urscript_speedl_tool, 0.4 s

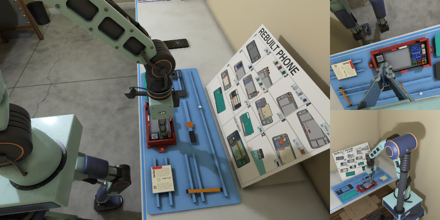R -25 539 352, 0 100 -1, -11 1 99, 0. Camera 578, -2 78 63, 100 3 0

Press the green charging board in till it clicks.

speedl(in_tool([-0.002, 0.001, 0.026, 0.00, 0.00, 0.00]), a=5)
rq_move(255)
